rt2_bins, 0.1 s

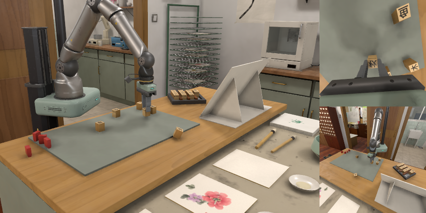R 502 -119 55, 0 0 -100, -68 74 0, 27. Base. Camera 835 -1341 468, -21 93 -30, 98 22 1

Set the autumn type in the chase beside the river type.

0 129 129 141 129 128 129 254 128 128 128
